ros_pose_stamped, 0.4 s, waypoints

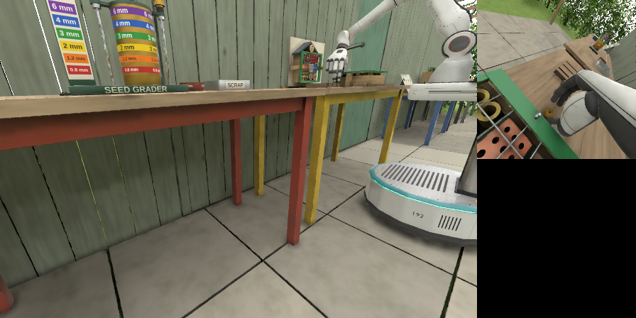R 565 164 849, 0 0 -100, -18 98 0, 41, tips 22 34 177, 33 97 178, 9 97 178, -14 57 94, -30 55 85. Base. Camera -27 1588 807, 70 -63 -33, -67 -74 -2
pose: {position: {x: 0.5650, y: 0.1639, z: 0.8488}, orientation: {x: -0.089, y: 0.996, z: 0.001, w: 0.001}}
gripper: {position: 0.0415}
thumb: {thumb_x: 0.0217, thumb_y: 0.0343, thumb_z: 0.1769}
index: {index_x: 0.0334, index_y: 0.0970, index_z: 0.1777}
middle: {middle_x: 0.0089, middle_y: 0.0972, middle_z: 0.1780}
ring: {ring_x: -0.0141, ring_y: 0.0571, ring_z: 0.0938}
little: {little_x: -0.0305, little_y: 0.0554, little_z: 0.0848}
base: {forward: 0.0000, left: 0.0000, turn_left: 0.000}

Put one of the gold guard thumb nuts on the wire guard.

pose: {position: {x: 0.5641, y: 0.1636, z: 0.8235}, orientation: {x: -0.087, y: 0.996, z: 0.004, w: 0.002}}
gripper: {position: 0.0431}
thumb: {thumb_x: 0.0217, thumb_y: 0.0325, thumb_z: 0.1769}
index: {index_x: 0.0334, index_y: 0.0971, index_z: 0.1778}
middle: {middle_x: 0.0092, middle_y: 0.0967, middle_z: 0.1773}
ring: {ring_x: -0.0142, ring_y: 0.0571, ring_z: 0.0939}
little: {little_x: -0.0301, little_y: 0.0554, little_z: 0.0849}
base: {forward: 0.0000, left: 0.0001, turn_left: 0.000}
